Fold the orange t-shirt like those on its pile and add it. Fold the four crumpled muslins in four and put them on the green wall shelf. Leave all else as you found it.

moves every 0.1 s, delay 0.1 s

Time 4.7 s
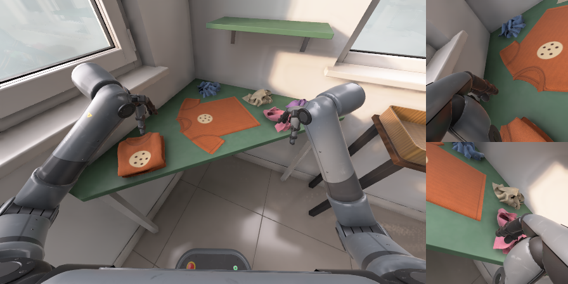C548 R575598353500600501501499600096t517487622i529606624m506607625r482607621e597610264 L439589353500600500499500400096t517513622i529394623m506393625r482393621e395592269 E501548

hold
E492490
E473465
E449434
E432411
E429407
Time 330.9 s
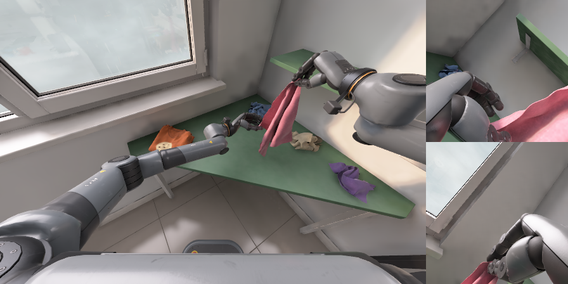C551 R568554354482570569482429568000t516540624i524551625m506551626r487548621e630540230 L556615368598509482482500402033t516478623i526429625m506428624r485428621e440597295 E500550

L508500498
L503500499
hold
hold
hold
Lt500495500i500505500m500504500r500505500
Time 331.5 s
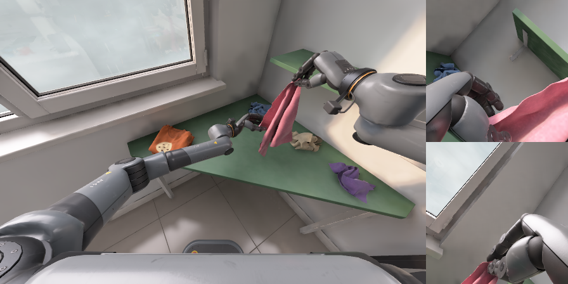C551 R568554354482570569482429568000t516540624i524551625m506551626r487548621e630540230 L559615368598509482482500402033t516478623i526429625m506428624r485428621e442598294 E500550

hold
Li500505500m500504500r500506500
Lt500496500i500505500m500504500r500506500
Li500505500m500504500r500506500
Lt500497500i500505500m500504500r501506500
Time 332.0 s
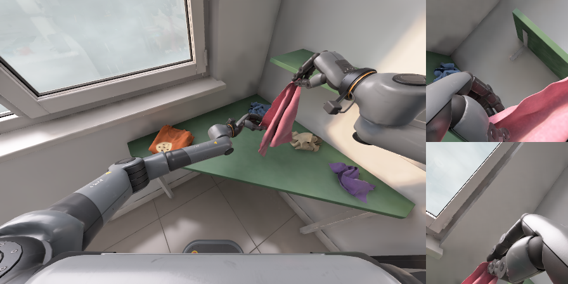C551 R568554354482570569482429568000t516540624i524551625m506551626r487548621e630540230 L559615368598509482482500402020t516472623i525436625m506435624r486437621e442598294 E500550

Lt500497500i500505500m500504500r501506500
Lt500497500i500505500m500504500r501506500
Lt500496500i499505500m500504500r501506500
Lt500496500i499506500m500504500r501506500
Lt500496500i499506500m500504500
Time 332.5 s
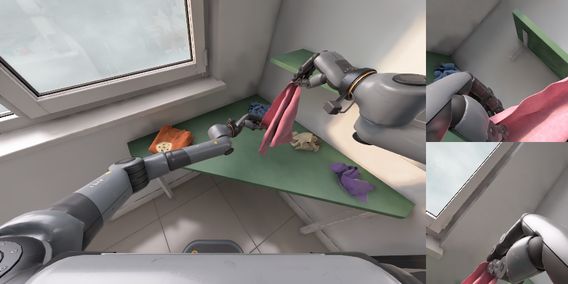C551 R568554354482570569482429568000t516540624i524551625m506551626r487548621e630540230 L559615368598509482482500402008t517467623i524444625m506441624r487446621e442598294 E500550

Lt500496500i499506499m500504500r500504499
Lt500496500i499506499m500505500r500505499
Lt500496500i500505499m500505500
Lt500496500m500505500
Lt500494500m500505500
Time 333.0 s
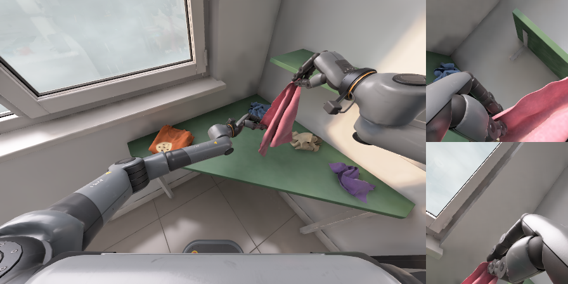C551 R568554354482570569482429568000t516540624i524551625m506551626r487548621e630540230 L559615368598509482482500402000t516464624i524450625m506447625r487453621e442598294 E500550

Lt501493500m500505500
Lt501493498i500504499m500502499
Lt502481493i499512495m500506496
Lt504470487i498518492m500510495
Lt505467485i498519491m500511495
hold
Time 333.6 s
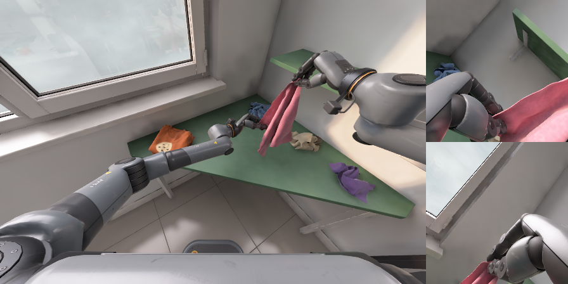C551 R568554354482570569482429568000t516540624i524551625m506551626r487548621e630540230 L559615368598509482482500402000t516461624i524450625m506449626r487453620e442598294 E500550

hold
hold
hold
hold
hold
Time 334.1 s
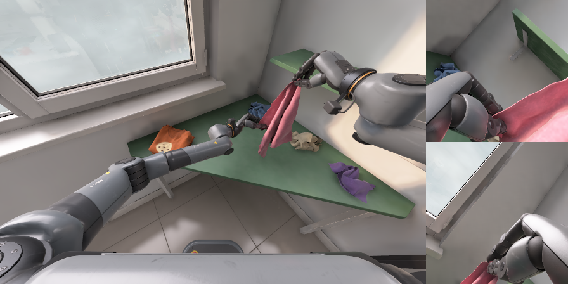C551 R568554354482570569482429568000t516540624i524551625m506551626r487548621e630540230 L559615368598509482482500402000t516461624i524450625m506449626r487453620e442598294 E500550

hold
hold
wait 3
R500500500499500500500 L498499498501499501500
R501500500499499501500 L495498497502498503500
R501501499499499501500 L492497494503498506500
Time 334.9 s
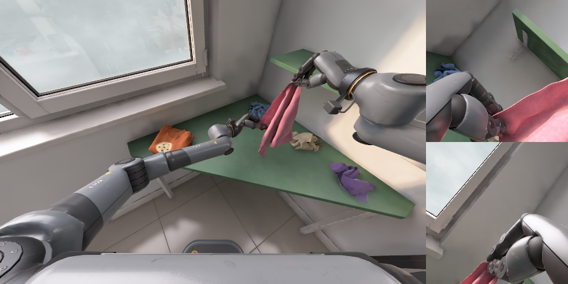C551 R568554354482571568482429569000t516540624i524551625m506551626r487548621e630540230 L558615367598510483483501401000t516461624i524450625m506449626r487453620e441600292 E500550

R502502498499499501500 L489495493504497508500
R502503499498499501500 L486493492506495509500
R503503499498499501500 L483492490507495510500
R504503499498499501500 L482492490506495510500
R504504499498498501500 L482492490506494510500
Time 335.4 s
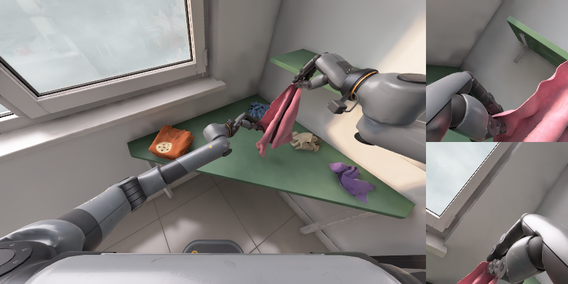C551 R569555354479572566482431570000t516540624i524551625m506551626r487548621e630540229 L551612364596528493490508401000t516461624i524451625m506449625r487453620e438611280 E500550

R504505500498498501500 L482492490507494510500
R505505500498499502500 L482491490507495511500
R505506500498499502500 L482490489506495511500
R505507500498498501500 L481490489506495510500
R506507500498498501500 L480489488507495510500
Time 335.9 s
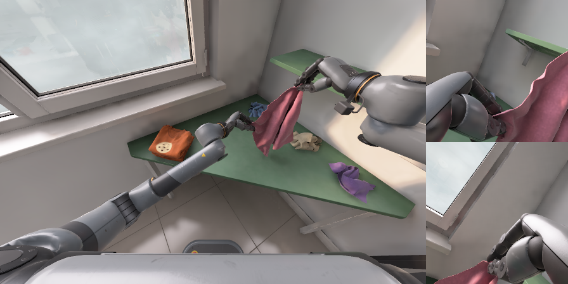C551 R571559354475574562482433572000t516540624i524551625m506551626r487548621e630540227 L540608358588547507498519402000t516461624i524451625m506449625r487453620e434616272 E500550

R506507501498499501500 L481488489507495511500
R505509501498499501500 L482488489506495511500
R504510501498499501500 L483488488506495511500
R503510501498499502500 L484488488506494511500
R501510501498498502500 L485486488507494511500
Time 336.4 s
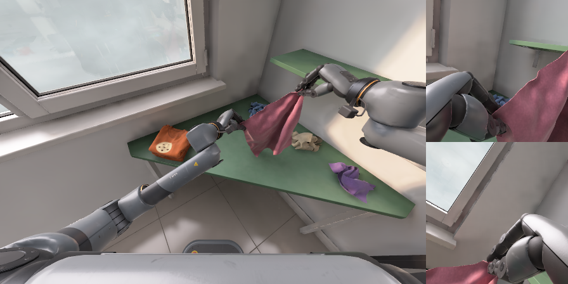C551 R574563354472576559481436574000t516540624i524551625m506551626r487548621e630541227 L529602352575563522503530405000t515461624i524451625m506449625r487453620e429616268 E500550

R500512500498498501500 L486485488507495511500
R499513500498498501500 L486484489506495511500
R500513501498499501500 L487483489506495511500
R500513501498499501500 L488484489506495511500e495495508
R500513500498499502500 L489485489507495511500e496494509
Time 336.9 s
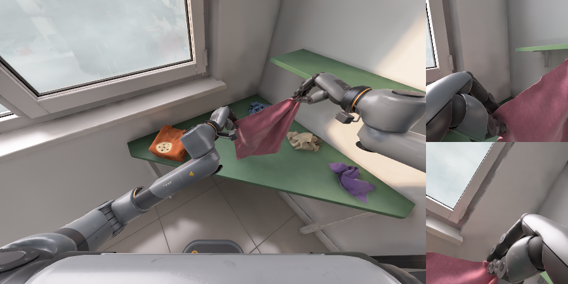C551 R574570354469578555480438576000t516540624i524551625m506551626r487548621e631544229 L521594347558573537505542410000t515461624i524451624m506449625r487453620e426615269 E500550

R500512500498499502500 L490486489507495511500
R499511500498498501500 L490485490506495511500
R497511499497498501500 L490486490506495511500
R496510499 L491487491507494511500
R495510499498499501500 L492488491506494511500
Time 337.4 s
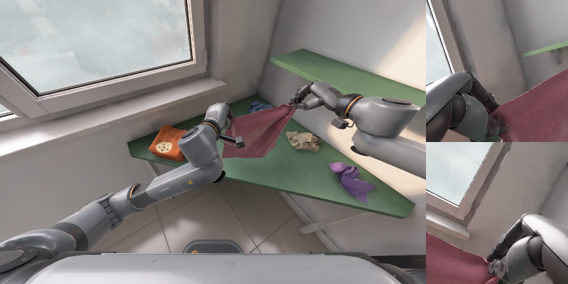C551 R573577354465579550480441578000t516540624i524551625m506551626r487548621e631546230 L515586342538577551504554416000t515461624i524451624m506449625r487453620e426612274 E500550

R495509499498499502500 L493489492505495510500
R496508499498499501500 L495491493505496509500
R497506499499499500500 L496493495504497507500
R498504499499499500500 L497495496502498504500
R499501499 L498497498501499502500
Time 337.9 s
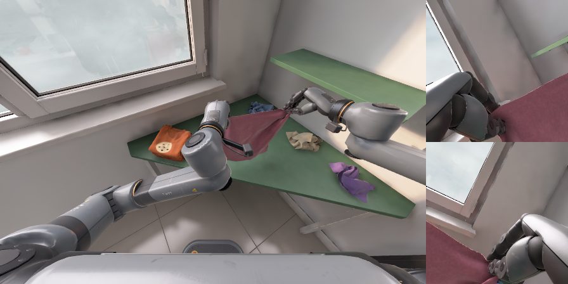C551 R570581354463580547479443579000t516541623i524551625m506551626r487548621e631547232 L511582338521577560501561421000t515461624i524451624m506449625r487453620e428610278 E500550

hold
hold
hold
hold
hold
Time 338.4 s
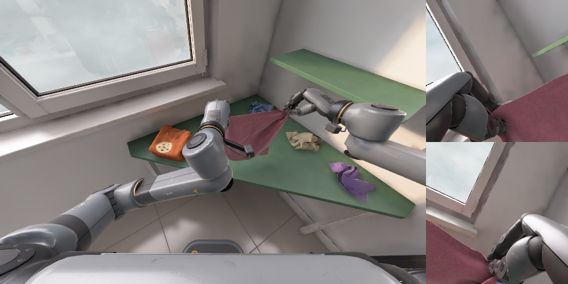C551 R570581353462580547479443580000t516541623i524551625m506551626r487548621e631547232 L511581338519577561501562421000t515461624i524451624m506449625r487453620e428610278 E500550

hold
hold
hold
hold
hold
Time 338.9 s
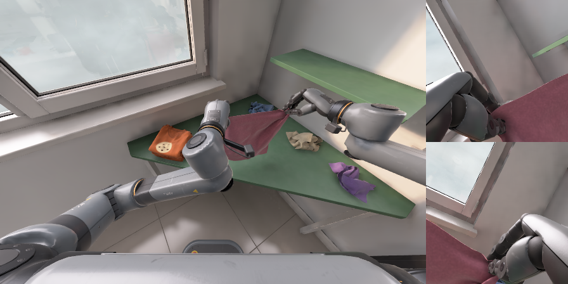C551 R570581353462580547479443580000t516541623i524551625m506551626r487548621e631547232 L511581338519577561501562421000t515461624i524451624m506449625r487453620e428610278 E500550

hold
hold
hold
hold
hold
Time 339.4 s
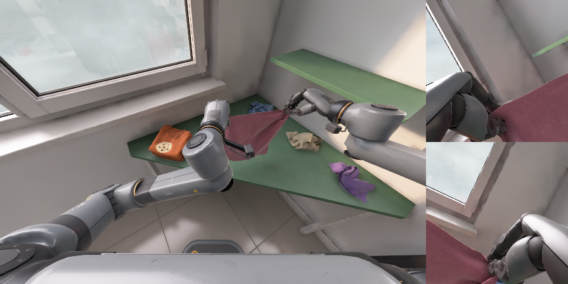C551 R570581353462580547479443580000t516541623i524551625m506551626r487548621e631547232 L511581338519577561501562421000t515461624i524451624m506449625r487453620e428610278 E500550

hold
hold
R500502503 L499502503500501500500
R499505507 L498505506500502500500e489498498
R498509512499500500500 L497510511500504499500e484497495
R497513515498500500500 L496513515500505499500
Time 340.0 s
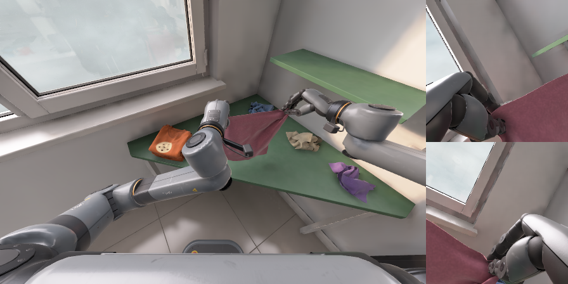C551 R570583355462580547479443580000t516541623i524551625m506551626r487548621e631549235 L511583340520577560499562421000t515461624i524451624m506449625r487453620e425609277 E500550

R497515517 L495515517499506499500
R496516519498500500500 L494517519499506499500
R496517520498500500500 L494518520500506499500
R496518521498500500500 L494519520500505499500
R496519521497500500500 L494519520499504499500
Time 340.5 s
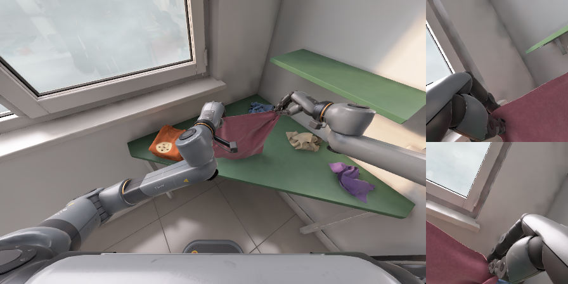C551 R567591365461581543479447582000t516541623i524552625m506551626r487548621e631554247 L509591349527577558491561422000t515461624i524451624m506449625r487453620e417608273 E500550

R496518520 L495518520499504500500
R497518520498500500500 L494519521499504500500
R496518520497499500500 L494519521499504499500e491496499
R496517520497499500500 L494519520499503499500e492496500
R496518520498499501500 L493519520499503499500
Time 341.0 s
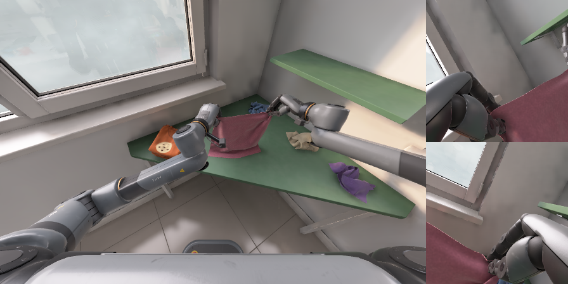C551 R564601376460583538478451584000t516541623i524552625m506551626r487548621e627558260 L506601360531578554486560421000t515461624i524451624m506449625r487453620e413606273 E500550

R496518520498499501500 L494519520499503499500
R496518520498499501500 L494518520499503499500
R497518520497500501500 L494518520499503499500
R496518520497500501500 L493518521498502499500t506469486
R496517520497499501500 L494518520498502499500
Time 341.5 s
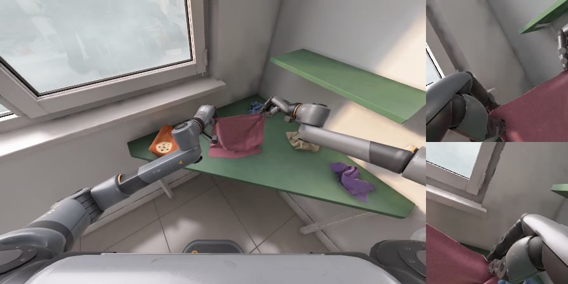C551 R561611386457584533477455586000t516541623i524552625m506551626r487548621e622562272 L503611371534579551483559421000t515461624i524451624m506449626r487453620e413605274 E500550

R496518520497499502500 L494518520499502499500
R496518521497499502500 L494518521498502499500
R496518521497499502500 L494518521498502499500
R496517521497499502500 L494517521498502498500
R496518520496499502500 L493518521498502498500e504495508
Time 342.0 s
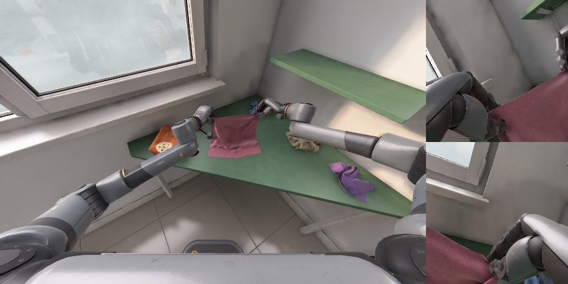C551 R559621397453584527477459588000t516541623i524552625m506551626r487548621e613563285 L500621382537580547481556419000t515461624i524451624m506449626r487453620e416605277 E500550

R496517521496499502500 L493517521498502499500
R497517521496499503500 L493517520498502499500
R497516519497499503500 L494516519498501499500
R497513516497500502500 L495513516498501499500
R498510512498500501500 L496510512498501499500
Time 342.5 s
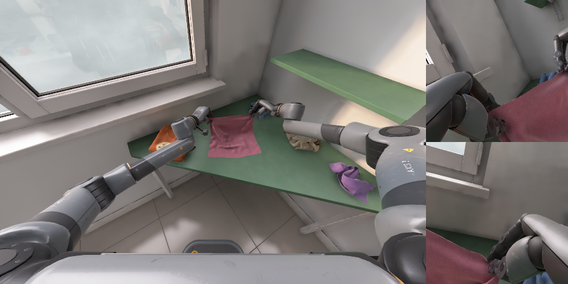C551 R556630408448583520476464590000t516541623i524552625m506551626r487548621e599566297 L498630392540581543480553418000t515461624i524451624m506449626r487453620e419602282 E500550

R499506508499500501500 L496507508
R500503504 L498503504
R500500502500500500500 L499500501
hold
hold
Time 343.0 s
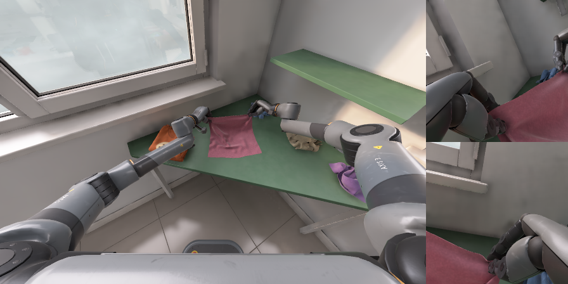C551 R555632411447583518476465591000t516541623i524552625m506551626r487548621e594569300 L497632395541581542480553417000t515461624i524451624m506449626r487453620e420602283 E500550

hold
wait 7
R501499496500501500500 L500499499
R502497491501502499500 L500497497500501500500
R502494487503503499500 L499496495
R502492483504503499500 L499495494501501500500
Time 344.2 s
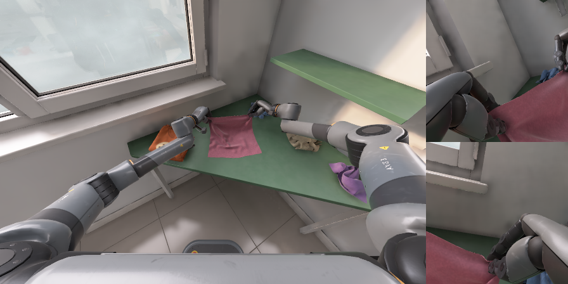C551 R556632409448583520478464591000t516541623i524552625m506551626r487548621e600567296 L497632394541581541479553418000t515461624i524451624m506449626r487453620e419601283 E500550

R502492479504503499500 L499496491
R502493477504504499500 L500497490501501501500
R502495476505504498500 L500499488
R503496477506503498500 L500499487501500501500
R503498477505502499500 L500499487502500500500
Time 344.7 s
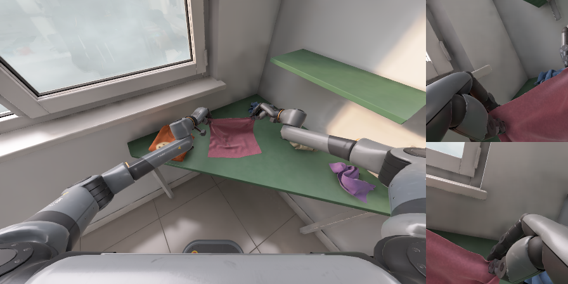C551 R557629398452582531484457589000t516541623i524552625m506551626r487548621e614576279 L497630389540581542477554419000t515461624i524451624m506449626r487453620e416603279 E500550

R503499477505502499500 L501501486502499500500
R502503477505502498500 L502503484503498501500
R502507477505501498500 L502506482504498501500
R502509478505501499500 L503508480505497501500e507520476
R501511478505501499500 L503510480505496502500e511522473
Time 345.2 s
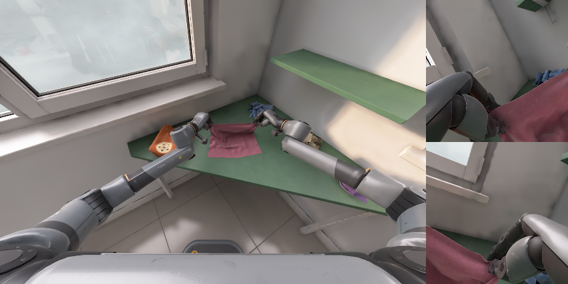C551 R559630385455580540485450585000t516541623i524552625m506551626r487548621e616589263 L497632381538579548479558421000t515461624i524451624m506449626r487453620e418611270 E500550

R501513478505501498500 L503511480506496502500e516523469
R501513479505501498500 L502512481506496501500
R501513481505501498500 L502512482505497501500
R501514482505501498500 L503513483505497501500
R501515483504502498500 L503513485505497501500
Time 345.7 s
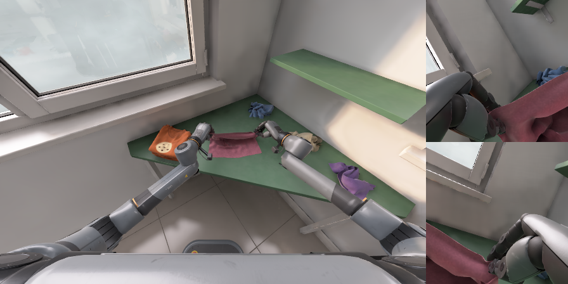C551 R560637374459578548485442580000t516541623i524552625m506551626r487548621e612602248 L498638371531575558483565426000t515461624i524451624m506449626r487453620e429622253 E500550

R502516484504502498500 L502515486505497502500
R502516486504502498500 L502514488504498502500e528510472
R501515488503502498500 L502513489503498501500e523506477
R500511492502501499500 L501509492503498501500e515503484
R500508494501500499500 L500508494502499501500e509501490
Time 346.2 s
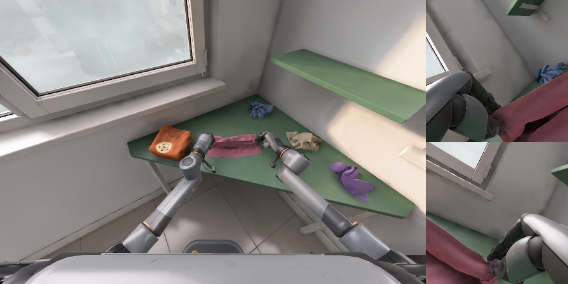C551 R561645367463576554486438577000t516541623i524552625m506551626r487548621e604611237 L499645365526572565484569430000t515461624i524451624m506449626r487453620e442627239 E500550

R501504497501500499500 L500504498e503501496
hold
R500500500 L500500500
hold
hold
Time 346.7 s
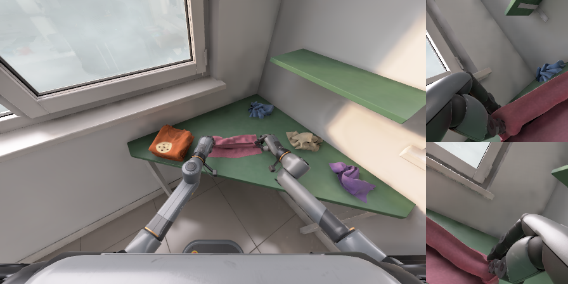C551 R561647366464575555485437576000t516541623i524552625m506551626r487548621e603612236 L500647364525571566484570431000t515461624i524451624m506449626r487453620e443627238 E500550

R500501499501501500500 L499501498501500501500
R500502497 L500502496502499501500e489499501
R500503494502501499500 L500504494502498501500e484498503
R500504493503501499500 L500505492503498502500e483498503
R500507492504501499500 L500506491504499502500e484497502
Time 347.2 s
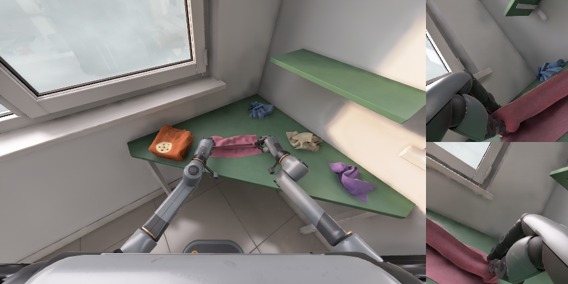C551 R561648364465574558486435575000t516541623i524552625m506551626r487548621e600614233 L500648361521569569484572433000t514461624i524451624m506449626r487453620e438626239 E500550

R500509492504502498500 L500508491504499502500e484497503
R501509493503502498500 L500509492504499501500e486497504
R501508494503502498500 L500508493504499501500e489498504
R501506496 L500506495
R501505497501501499500 L500505497501500501500
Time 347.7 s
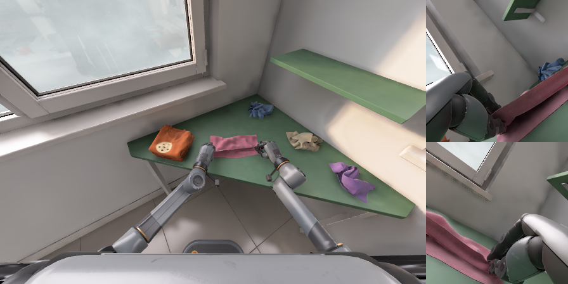C551 R561652360469571563486431571000t516541623i524552625m506551626r487548621e592619228 L500652357519565574483576437000t514461624i524451624m506449626r487453620e432625240 E500550

hold
L500501499501500500500
hold
hold
hold
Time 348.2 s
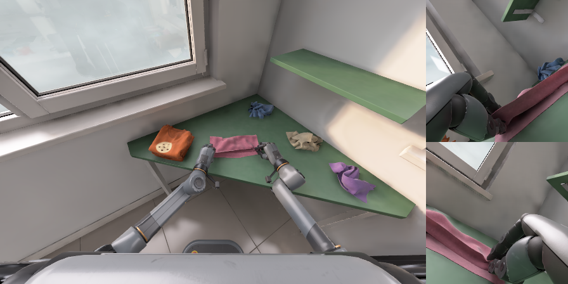C551 R561653360469571563486431571000t516541623i524552625m506551626r487548621e592619227 L500653357518564574483577438000t514461624i524451624m506449626r487453620e431625241 E500550

R500500500
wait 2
Rt504522490i499486494m500492495r500503500 L499499500t505475489i499512494m500506495r500497501
R500499500t502505497i500501499m500504499r499510501 Lt503493496i500496501m500495499r499493500
R501498500t501488500i501508499m500512500r498521502 L500498500t502510499i501485501m500489499r498482501
R501498499t501484501i501515500m500516499r499515500 L500498499t502515500i502482500m500484500r499486500
R500498498t501481501i502517500m500514499 L501498498t501517501i502483499m500487500
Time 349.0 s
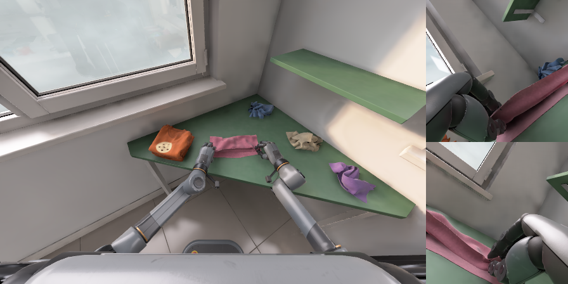C551 R561652360469571563486431571011t517533623i525559625m506562625r486565622e592619227 L500652357518564574483577438011t516467623i525440625m506439625r486438621e431625241 E500550

Rt500491500i501510500m500507499r500504499 L501498498499501500500t500509501i501491500r499493500
R500498498 L501498497t500502500i500497500m500498500
R500498496i500499500 L500498496499500499500t500501500
R501497494 L501497493
R501497492 L501497491499500500500
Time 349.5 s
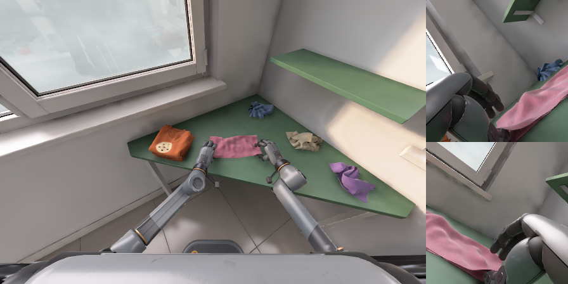C551 R561651358469571563486431571028t517524623i525569625m506569624r486568621e592618225 L500651355519565573483576437027t517475623i526431625m506431625r485431621e431625238 E500550

R501497490499500500500t500500501 L501496489498500500500
R500496489 L501495489498500500500
R500493488497501500500t500501500 L501493489497500501500
R501489488495502500500 L501489488495500503500e519502475
R501486488493504500500 L501484488494500505500e521501477
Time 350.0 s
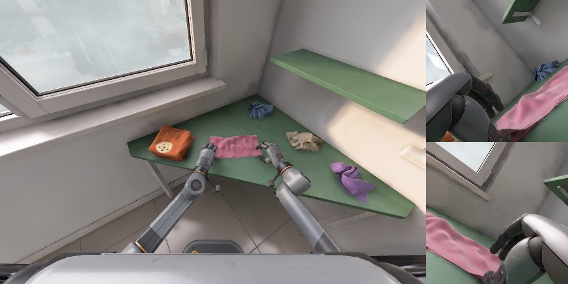C551 R562648352470574560487434574027t517525624i525568625m506569624r486568621e596615219 L501648349518570569482572433028t517475623i526431625m506431625r485431621e437626228 E500550

R500484490491506500500 L501482491494501506500
R499484495491506500500 L501483495495501506500
R499485499492505500500 L501486498494502506500
R499486501493505500500 L502487501494503506500
R499486502493505499500 L502487502494503506500
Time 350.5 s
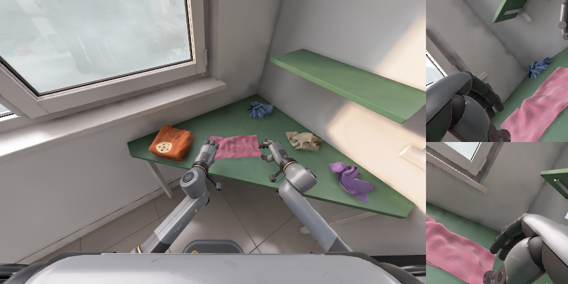C551 R562640349476582551496446584027t517525623i525568625m506569624r486568621e602611219 L502640346513578561472562426028t517476623i526431625m506431625r485431621e435626230 E500550

R499486502493505499500 L502487503494504506500
R499486503493505500500 L503487505495505506500
R499487505494505500500e510495515 L503488507495505506500
R499488507494505500500 L503488510495505505500
R499491505496503500500 L502491508497504504500
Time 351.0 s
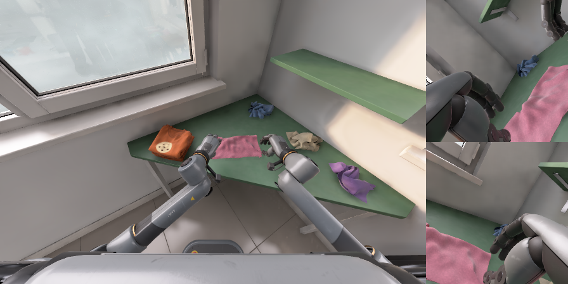C551 R562633351481588543504457590027t517525623i525568625m506569624r486568621e606609226 L503633349510585552460551424028t517476623i526431625m506431625r485431621e427623245 E500550

R499496502498501500500
L500499500
R500499499
Rt500499500i500501500m500501500r500502500 Lt500501500i500499500m500499500r500498500
R499500501500501500500t500493500i501507500m500507500r499507500 L500500502499502500500t500507500i501493500m500493500r499493500
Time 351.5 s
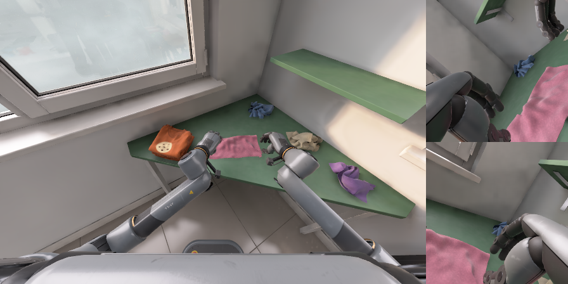C551 R562632352482589542505458591027t517525623i525569625m506569624r485569621e607608228 L503632350509586551458549424028t517476623i526431625m506431625r485431621e427623247 E500550

R498500501499502499500t500487500i501512500m500512500r499510500 L501500505498504500500t500512500i501488500m500488500r499489500
R496500501497503499500t500484500i501516500m500515500r499511500 L503500508497506501500t500516500i501485500m500485500r499485500
R495501502496505500500m500511500r499512499 L504501511496509502500i501489500m500489500
R494501503496506500500 L505501515494511502500
R493501503495507500500 L505501518493513503500
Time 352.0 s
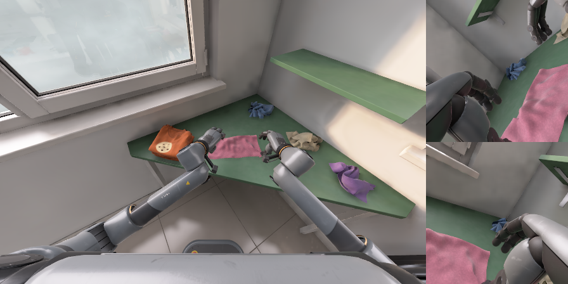C551 R560632353485591539511463592061t517508623i527586625m506585624r484585621e604611231 L505632355513589544447543427061t517492623i527414625m506415625r484415621e421618258 E500550

R492501503494508499500m500501500 L506501518493515503500
R492501503494508499500 L506501518493515503500
R492501503494508500500 L506501518493515503500
R493501503495508500500 L506501518493515502500
R493501503495508499500 L507501518493515502500
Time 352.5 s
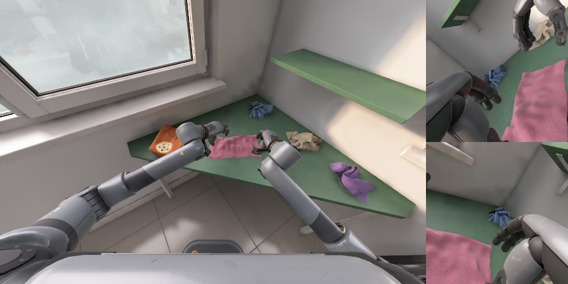C551 R556633354491595530525473593062t517507623i527586625m506586624r484587621e597616239 L509633364518594527426532441062t517493623i527414625m506414625r484414621e415603279 E500550

R493501503494508499500 L507501519492515503500
R492501503494507500500 L506500520492515503500
R492501503494507500500 L506500519493514503500
R493501503494508499500 L507500518493514503500
R493501503494508499500 L507500518493515503500
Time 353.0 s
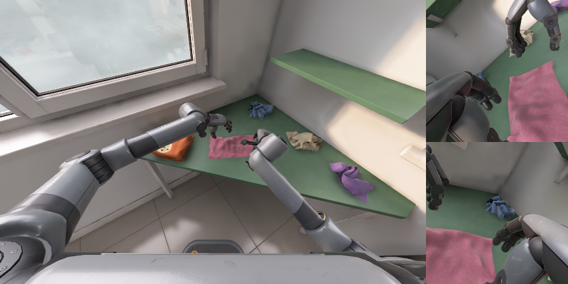C551 R552634355495598521538482591062t517507623i527586625m506586624r484587621e590619248 L513634374518598509411520460062t517493623i527414625m506414625r484414621e422586296 E500550

R493501503495507500500 L508500517493514502500
R494501503496506500500 L507500514494511502500
R495500502497505499500 L506499511496509502500
R496500501497504499500 L504500507497507501500
L502500504
